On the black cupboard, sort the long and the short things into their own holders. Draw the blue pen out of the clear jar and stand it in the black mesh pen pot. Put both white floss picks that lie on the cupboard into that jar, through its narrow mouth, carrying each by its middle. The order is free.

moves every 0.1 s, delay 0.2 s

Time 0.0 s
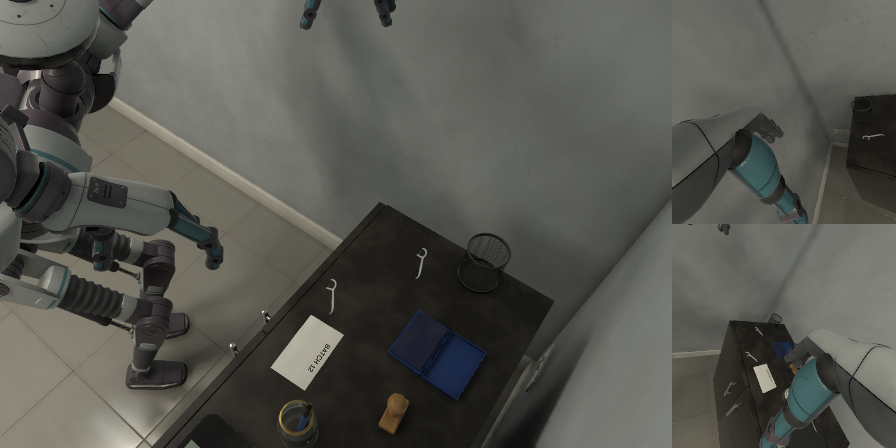C553 R441641349500600501599500513119t521486652i530630654m506630655e335646289 L505624465501600500401501487119t521514652i530370654m506370654e435615559

hold
R503502498500502500500t500503501i500497501m500496500
R509506494499505500500t500507501i500493501m500493500
R517512488498510500500t500510501i500490501m500490500
R526518482498515501500t500510500i500490500m500490500
R531521479498518501500t500510500i500491500m500490500
R533522478497520501500t500510500i500491500m500490500
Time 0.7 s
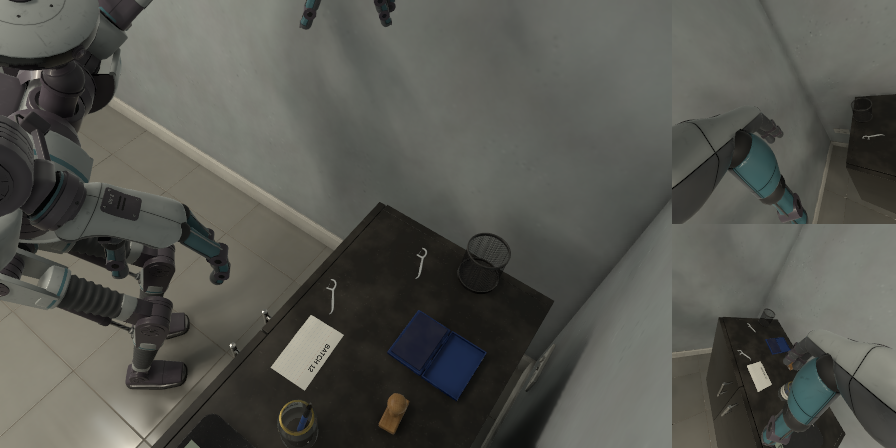C553 R447645344499600499600501500101t522497653i530618655m506619654e336643290 L505624465501600500401501487119t521514652i530370654m506370654e435615559

R533523478497520501500t500510500i500490500m500489500
R533523478497520501500t500511500i500490500m500489500
R534523477497519500500t500511500i500490500m500489500
R534522477496519501500t500510500i500490500m500489500
R534523477497520501500t500510500i500489500m500489500
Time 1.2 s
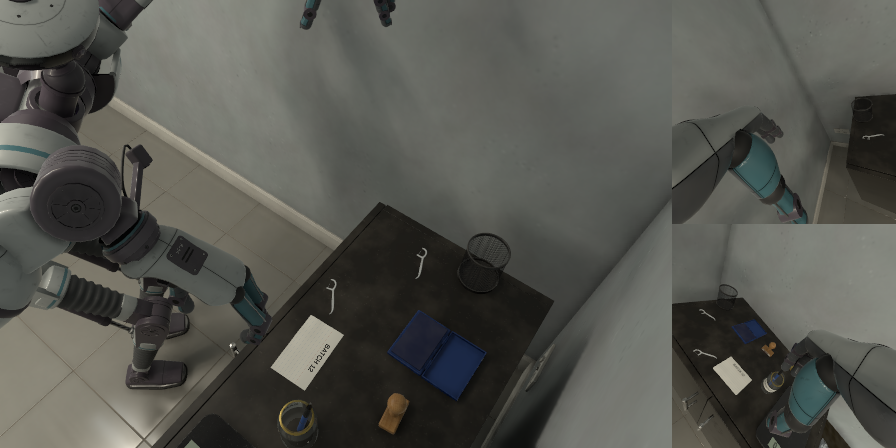C553 R466658331495600496592504462065t521515653i530601655m506600655e344633292 L505624465501600500401501487119t521514652i530370654m506370654e435615559

R534523477497520501500t500509500i500495500m500495500
R533523477497520501500t500502500i500495500m500495500
R533522477498520502500t500502500i500496500
R532522478498518502500t500498500i500498500m500499500
R529520480498517501500t500510498i500493498m500497499
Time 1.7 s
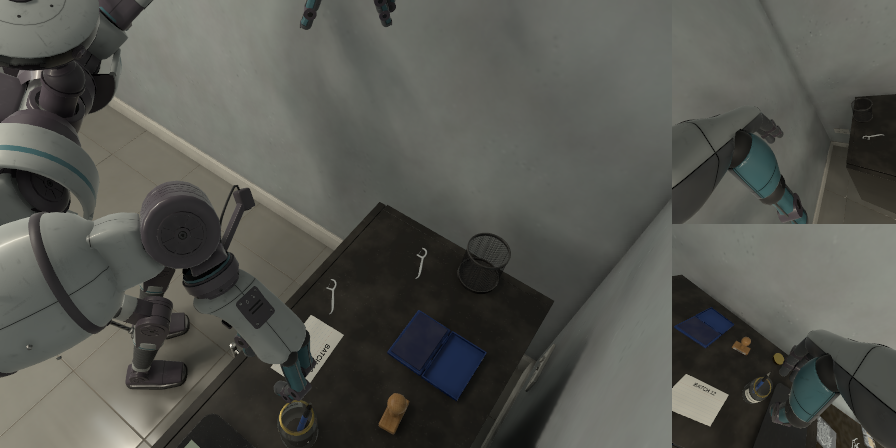C553 R482669320489599495575505434047t522523653i530591655m506591655e362624295 L505624465501600501401501487119t521514652i530370654m506370654e435615559

R522515485498513500500t500501500i500499500m500499500
R513508491499507500500t500503500i500498500m500499500
R505503496499503500500t500498501i500502501
R501500498
R500500499
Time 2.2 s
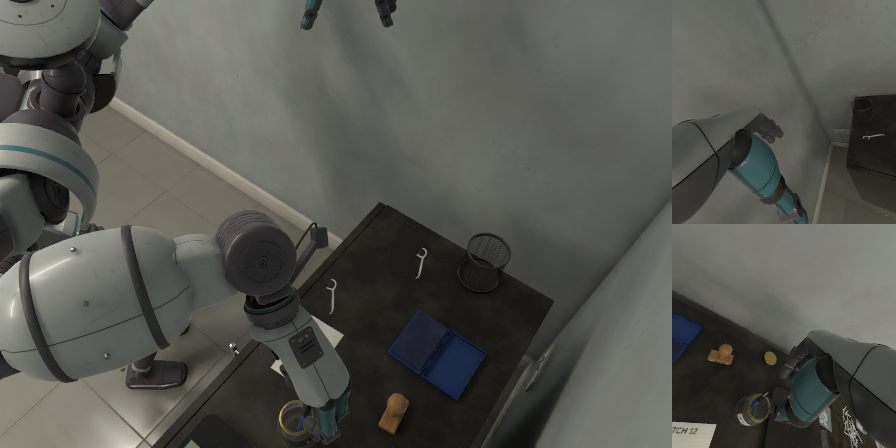C553 R492675314485599496561506421041t521527653i530588655m506589654e374619298 L505625465501600501401501487119t521514652i530370654m506370654e435615559

Ri500501500
hold
hold
R501504504499500500500t500503500i500496500m500498500
R503510507498500500500t500506500i500494500m500495500
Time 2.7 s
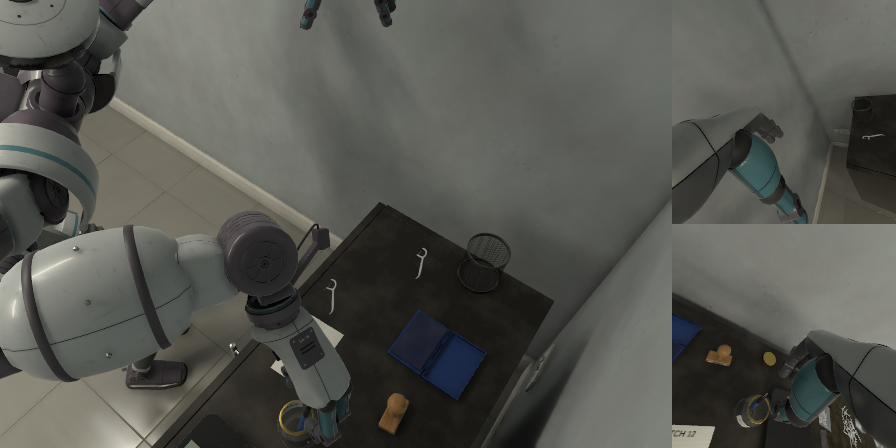C553 R492675313486599496560505420043t521526653i530589655m506589654e374619298 L505624465501600500401501487119t521514652i530370654m506370654e436615559

R503519510495499501500i500494500
R502527510494499501500t500505500i500494500m500495500
R499527506496500501500t500505500m500495500
R497522500i500496500m500495500
R496515498t500504500i500494500m500495500
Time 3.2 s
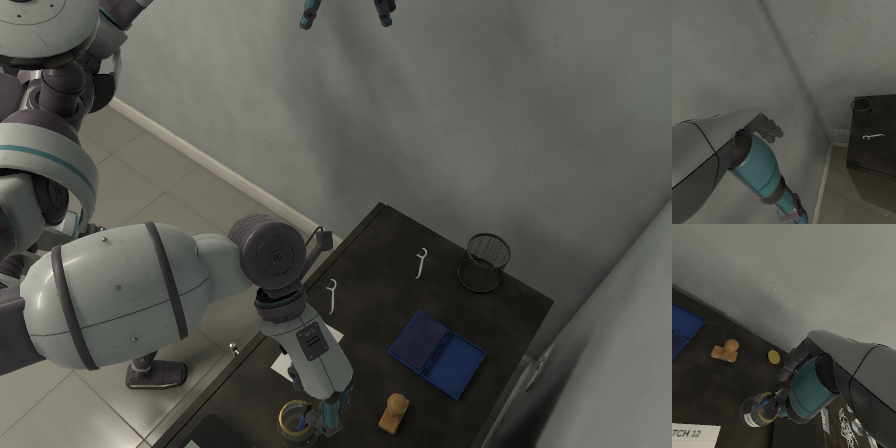C553 R492686317484598489561501421027t522534653i530580655m506582654e378618300 L505625465501600500401501487119t521514652i530370654m506370654e436615559

R497511499t500505500i500493500m500495500
Rt500505500i500493500m500495500
Rt500505500i500493499m500495500
Rt500505500i500493499m500495500
R500500500t500505500i500494500m500495500
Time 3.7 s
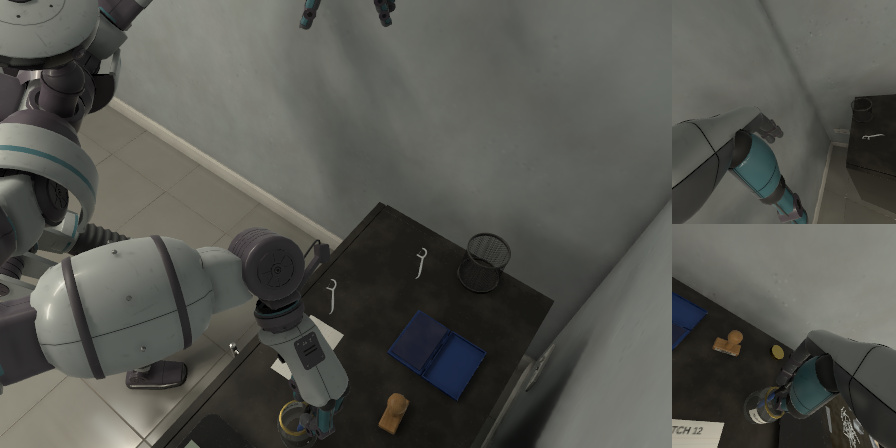C553 R491690317484598489561501421011t522541653i530571655m506574654e378620299 L505624465501600500401501487119t521514652i530370654m506370654e436615559

Rt499505500i500496500m500495500
Rt499500500i500501500m500495500
Rt500501500i500500499m500498500
Rt500505498i500496499m500500499
hold
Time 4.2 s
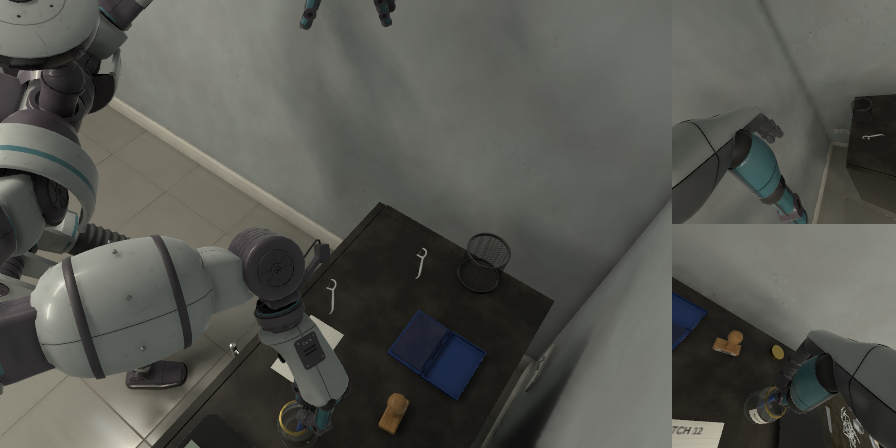C553 R491690317484598489561501421002t521545654i530566654m506567655e378620299 L505624465501600500401501487119t521514652i530370654m506370654e436615559

Rt500504499
R500495500t500502500m500499500
R500487500
R501474501i500499500
R501464502m500498499
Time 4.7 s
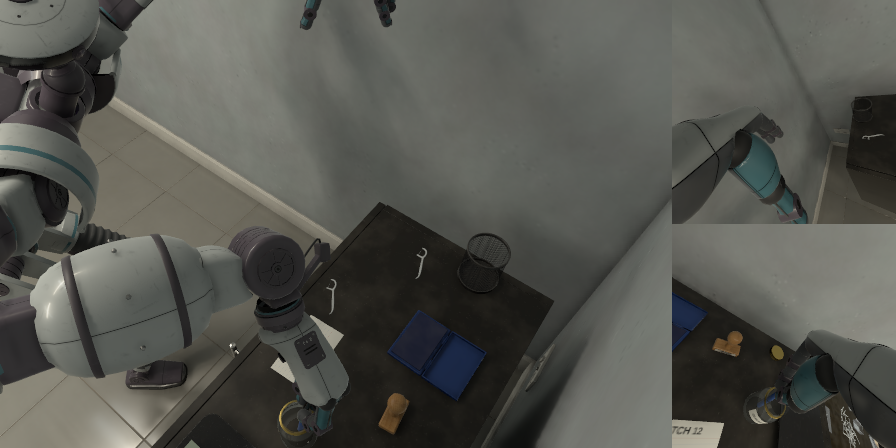C553 R491688317484598489561501421000t522548653i530563654m506569654e378619299 L505624465501600500401501487119t521514652i530370654m506370654e436615559

R501454502
R501451501t500503499i500498499
R501456501
R500467500
R500480500
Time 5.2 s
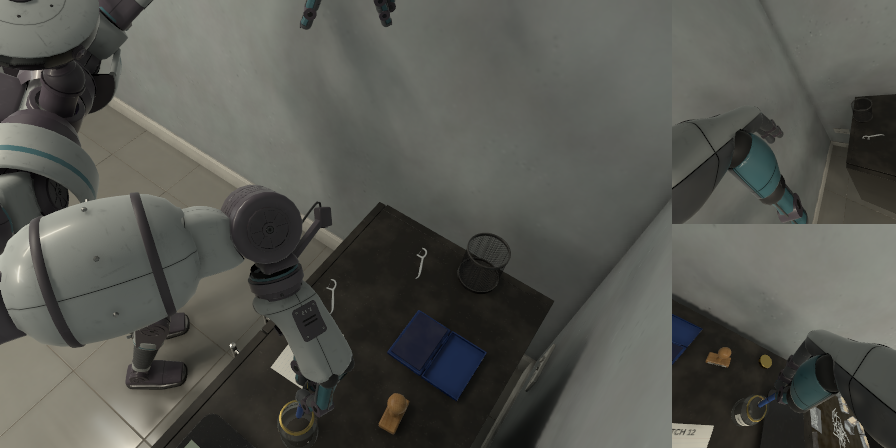C553 R492666318484598489561501421000t522548653i530562654m506568654e375610304 L505624465501600500401501487119t521514652i530370654m506370654e436615559

R500489500
hold
hold
hold
R505500504500498500500
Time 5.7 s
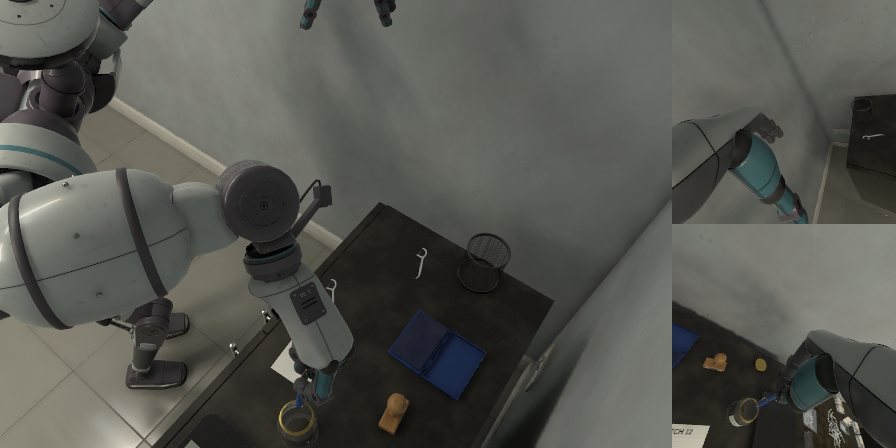C553 R492660318484598489561501421000t522548653i530561654m506568654e375607306 L505624465501600500401501487119t521514652i530370654m506370654e436615559

R511500510500496500500
R521500520500492499500
R530499529500489498500
R535500534500487499500
R537500537501486499500
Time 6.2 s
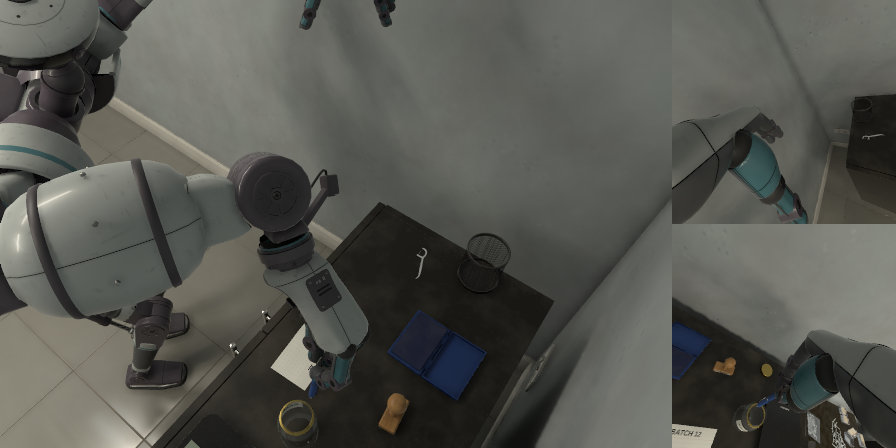C553 R500660325487598487569500427000t522548653i530561654m506568654e381605309 L505624465501600501401501487119t521514652i530370654m506370654e436615559

R538500537501485498500
R539500537501485497500t499502499m500498499
R539500537501485497500
R538500537502485498500
R538500537502485498500
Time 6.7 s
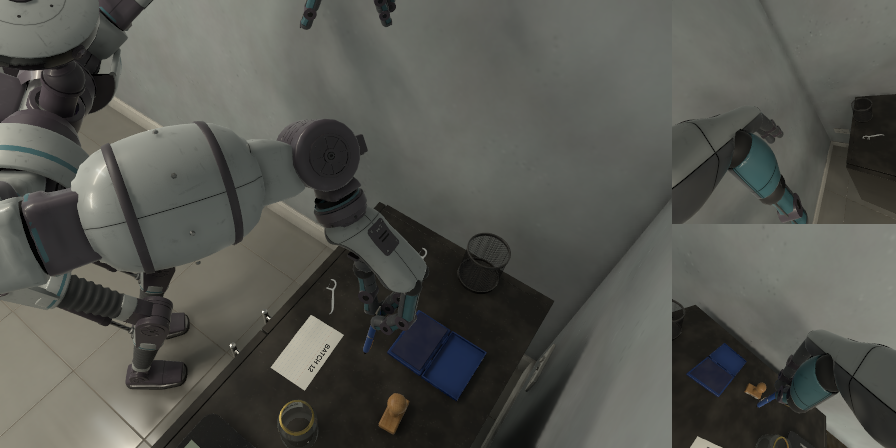C553 R522660346492598484587499450000t522548653i530561654m506568654e397601317 L505624465501600501401501487119t521514652i530370654m506370654e436615559

R539500537502485498500
R539500537502485498500
R538499536502485497500
R538500536502485497500
R539500536502485498500
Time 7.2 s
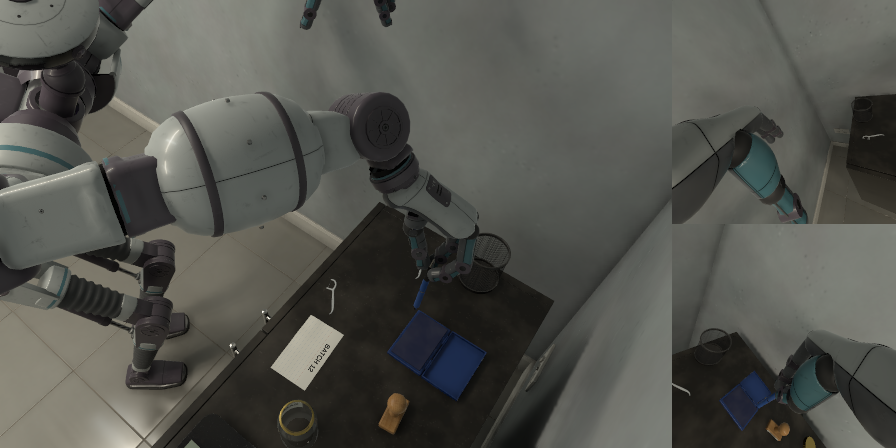C553 R543660366499599485597498475000t522548653i530561654m505568654e413600327 L505624465501600501401501487119t521514652i530370654m506370654e436615559

R539500537502485498500e533511516
R539500537502485498500e536521510
R539500536502485498500e536522512
R538500534502486498500e535523514
R532500530502488498500e532523513
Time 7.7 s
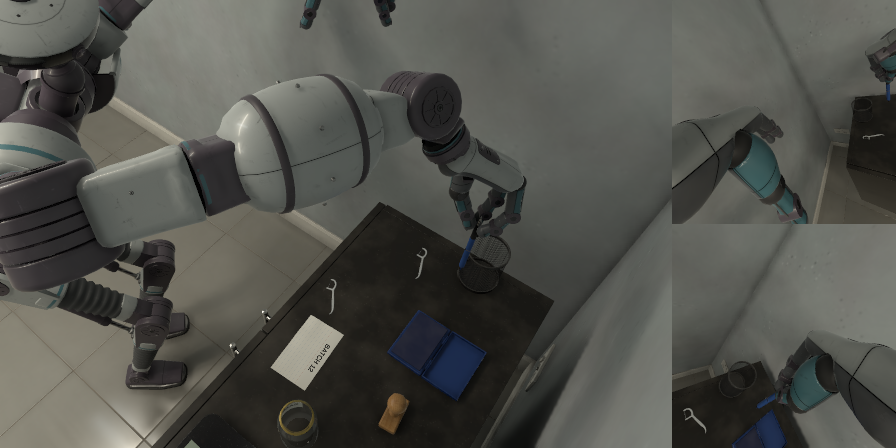C553 R561660383503599488600497499000t522548653i530561654m505568654e431607336 L505624465501600500401501487119t521514652i530370654m506370654e435615559

R525500523501490499500e524518511
R516499515501494499500
R508499508501497499500
hold
hold
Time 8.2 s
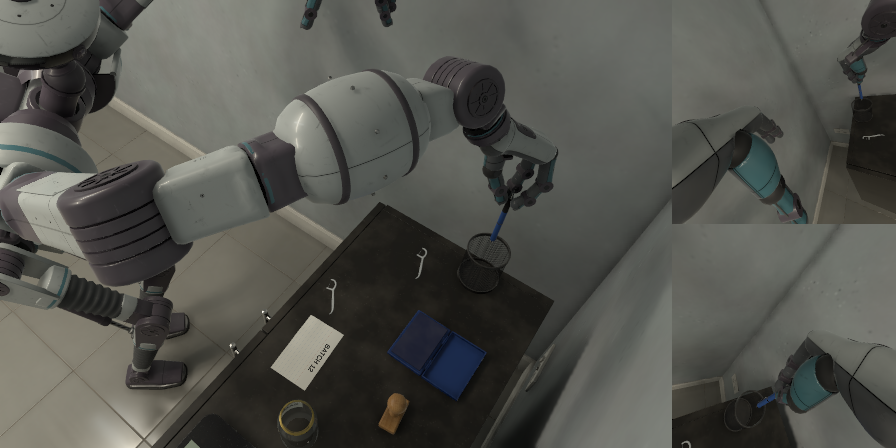C553 R573660394505599490599496514000t522548653i530561654m505568654e442614342 L505625465501600500401501487119t521514652i530370654m506370654e436615559

hold
R501500500
R501501500
R499506501
R497514502
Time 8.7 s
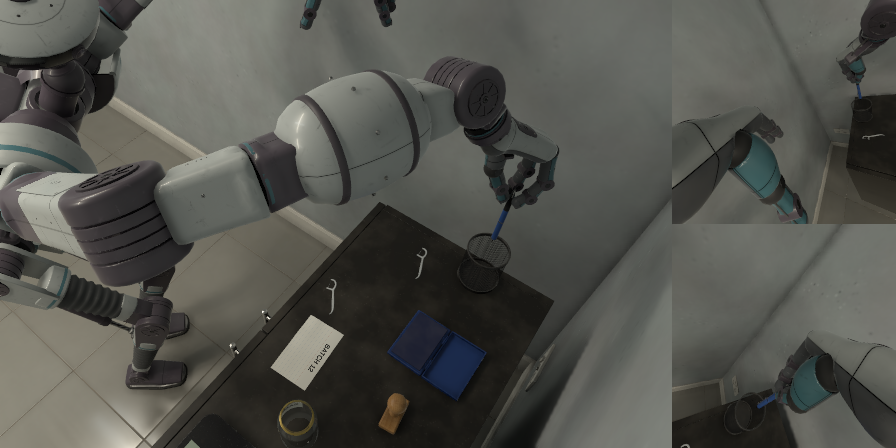C553 R573660394506599490599495514000t522548653i530561654m505568654e442614342 L505624465501600500401501487119t521514652i530370654m506370654e436615559

R498526502
R499538501
R500547500
R500548500e504515492
R500541500e504515493
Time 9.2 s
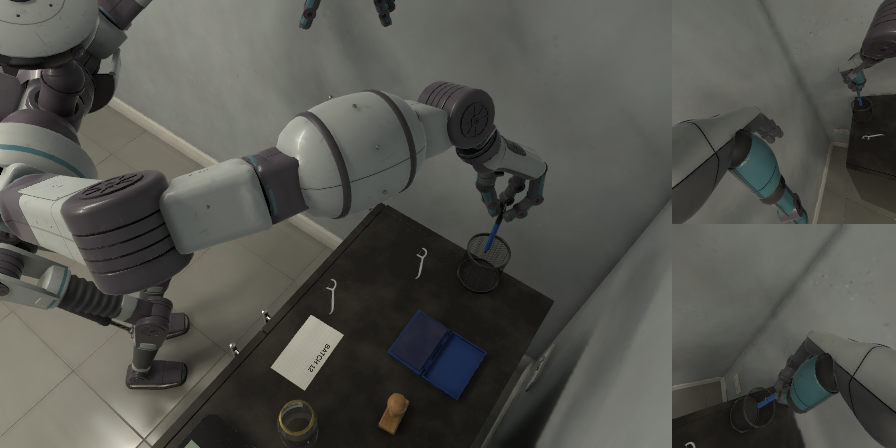C553 R572675395506599490599496513000t522548653i530561654m505568654e443617340 L505624465501600500401501487119t521514652i530370654m506370654e436615559

R500532500
R500519500
R499510500
R499504500
R500502500
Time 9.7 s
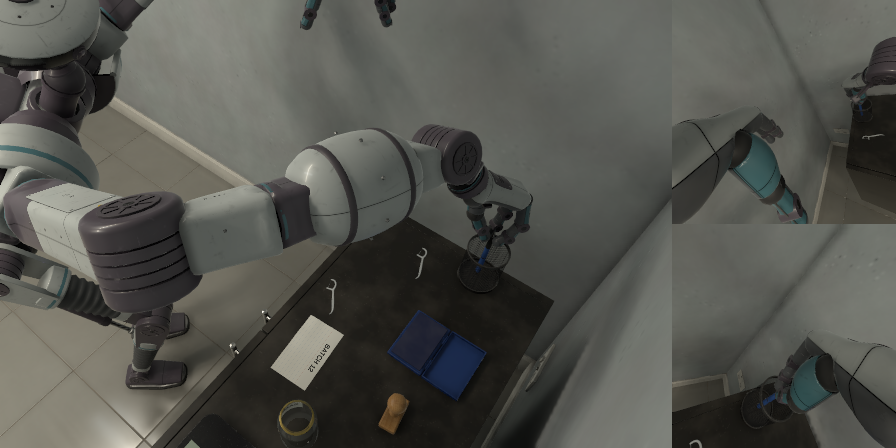C553 R572689395506599490599495513000t522548653i530561654m505568654e445622338 L505624465501600500401501487119t521514652i530370654m506370654e436615559

hold
hold
Rt499501500
Rt499495502i500509503m501495496
Rt499480504i500529506m502486482
Rt498460503i495552503m502484461
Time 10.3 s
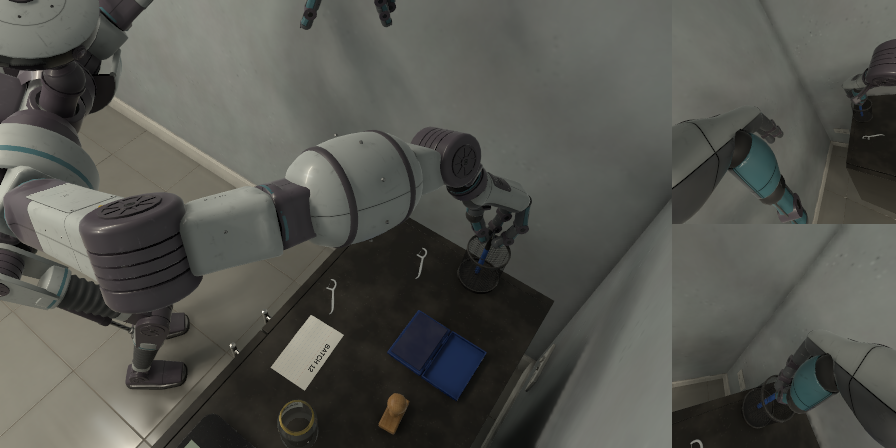C553 R572690395506599490599495513000t521547653i530563654m506567653e445622338 L505624465501600500401501487119t521514652i530370654m506370654e436615559

Rt501455500i493549498m503492450
Rt502463496m501501463
Rt501476495i496519495
Rm500502494
hold
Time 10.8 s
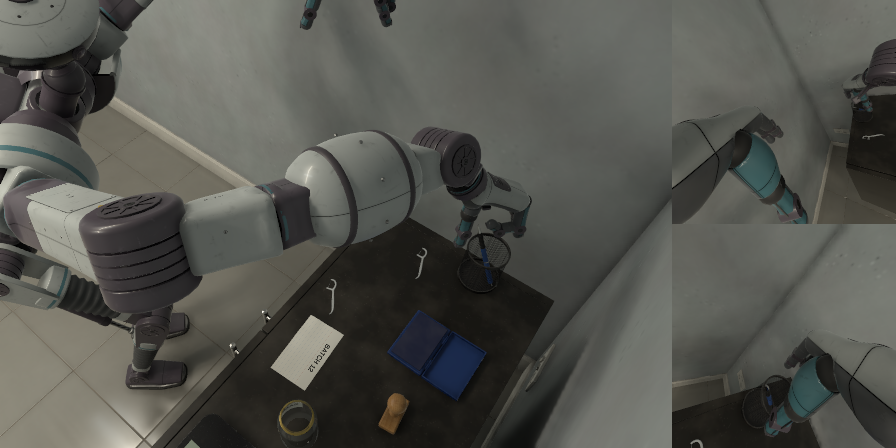C553 R572690395506599490599495513071t522495654i523620656m509553596e445622338 L505624465501600500401501487119t521514652i530370654m506370654e436615559

hold
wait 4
R500494500t500507501i499497501
R500485500t500511501i499493501
R499470500500502500500t500512501i500491501
R498459500501505500500t500511500i500491500
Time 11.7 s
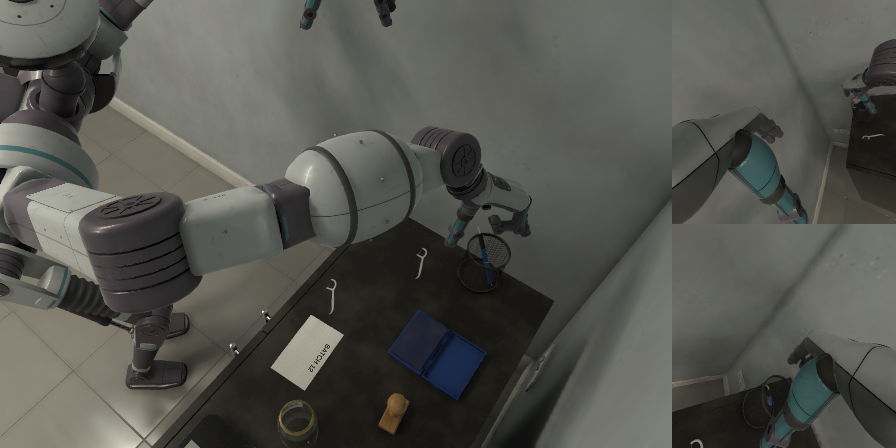C553 R572688395506599490599495513079t521491653i521625654m509554593e444621338 L505625465501600500401501487119t521514652i530370654m506370654e436615559

R493453499501511500500t500511500i500495498
R487456498501515501500t500511500i500497498e491484504
R477469497501515501500t500509498i500496499e489492493
R469487495502515501500t501510491i500493500e484494486
R463507493502516501500t502511483i500491495
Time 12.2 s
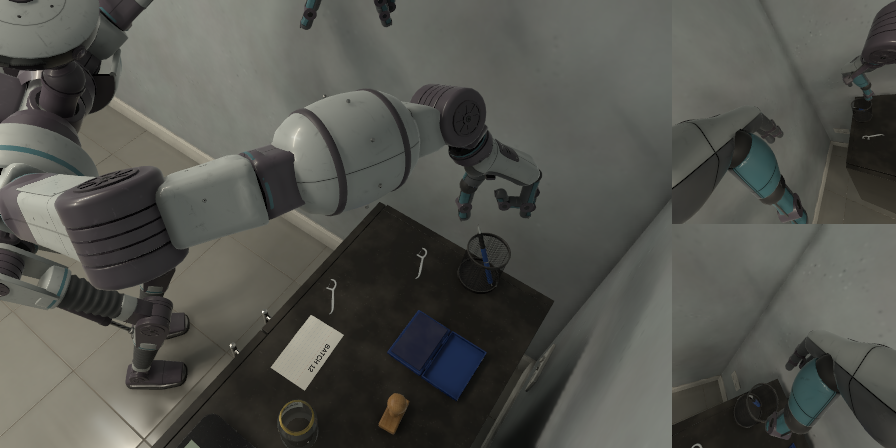C553 R568667394504600492600496497053t521509653i521612655m509554593e440613339 L505624465501600500401501487119t521514652i530370654m506370654e436615559

R459521493502517501500t502509483i501490490 L500500499
R461533494501518501500t501507489i502491485
R466539495502518501500t501507496i503491486e491501490
R474546496502518501500t500509499i502492491e499505494
R480550496502518501500t500510500i502491497e505506499
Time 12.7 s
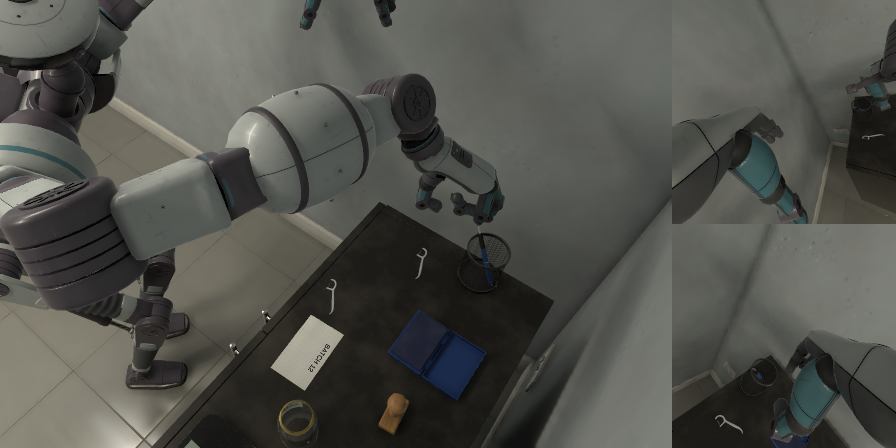C553 R547678391501600495593497464027t524526634i524593639m509554593e431611332 L505624465501600500401501487119t521514652i530370654m506370654e436615559

R486552497502518501500t500505500i501490500e511506505
R491550498502518500500i501490500e515508509
R496543499501515500500t500503500i500495500e516508510
R498534500501512500500t500499500e515508509
R500521500501507500500t500498499i500497499m500500498e511509504
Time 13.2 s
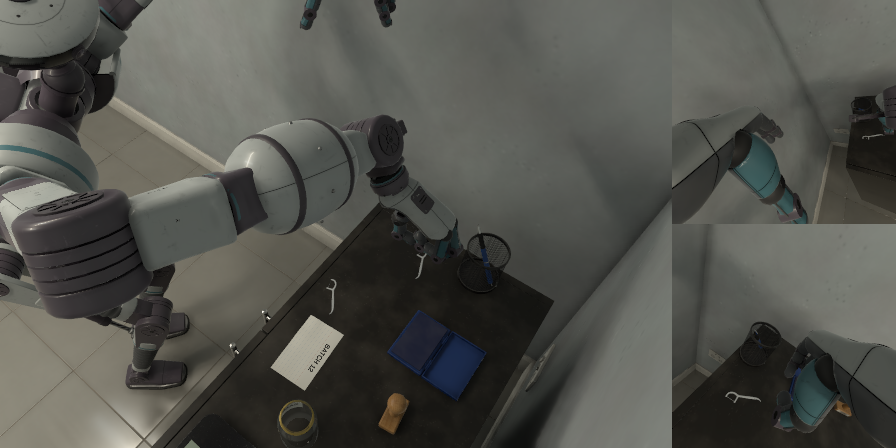C553 R540701390500600499579499438012t524535634i526580636m509554593e436615333 L505625465501600500401501487119t521514652i530370654m506370654e436615559

R499512500500503500500t500498500i500498500m499500500e507511499
R499504500500501500500t500503500m500500501
Rt500504500
Rt500500499i500499500
Rt500501499i500497499m500500498
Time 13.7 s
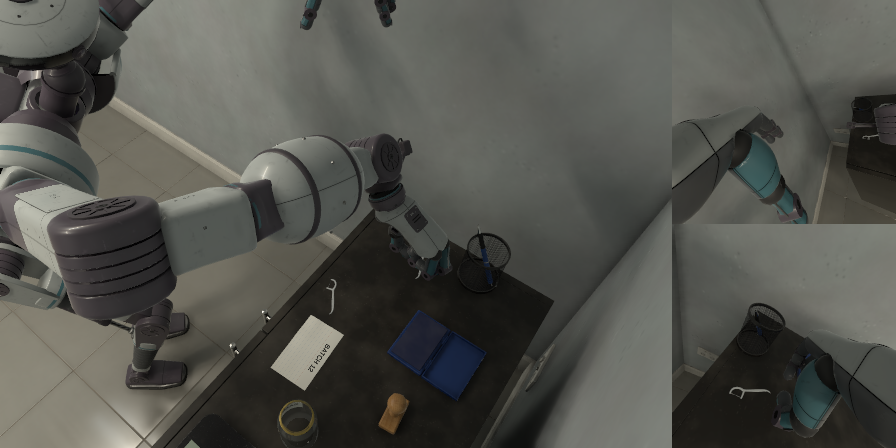C553 R540709390500600500573500431010t524536633i526578636m508554593e439618334 L505624465501600500401501487119t521514652i530370654m506370654e436615559

R501501501t500501500i500500499m499500500
R503504504t500499501i500500499m500500501
R505510508t500501500i500499500m500500499
R509519514t500501500i500501501m501500500e517516507
R511526518i500500501e522523508
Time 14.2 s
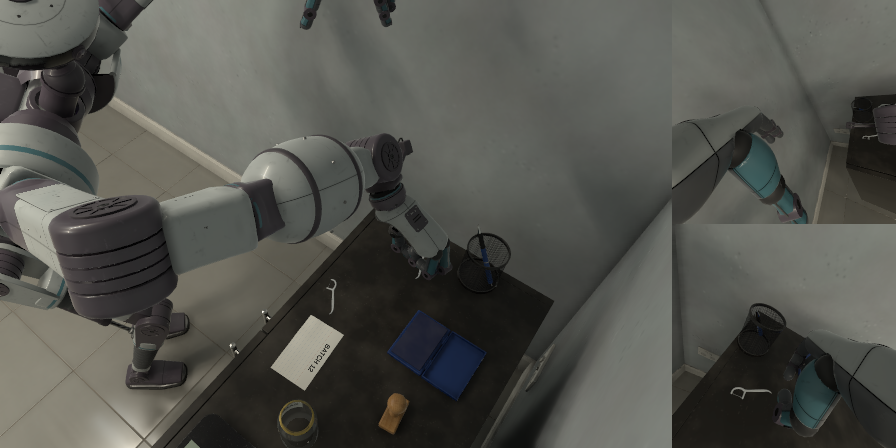C553 R541711392500600500573500431008t524537633i526576635m508554593e441618336 L505624465501600500401501487119t521514652i530370654m506370654e436615559

R509527514t500502500i500501500m500500501e518519508
R505522508i500498500e512517503
R501515502t500505500i501495500e506514498
R500509500e503508498
Rt500504500i501495500
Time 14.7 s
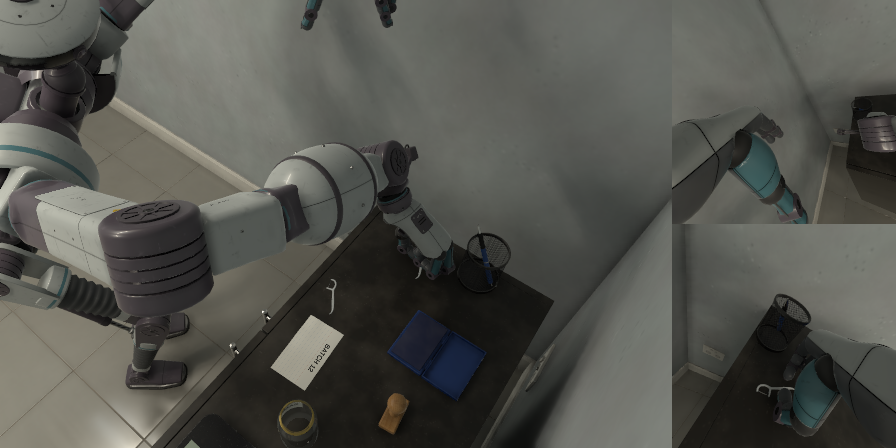C553 R545722397500600500573500431006t524539633i527576635m509554593e449628338 L505625465501600500401501487119t521514652i530370654m506370654e436615559

Rt500503500i500495500
R500502500t500503500i500495500
Rt500503500i500496500
Rt500504500i500497501
Rt500504500
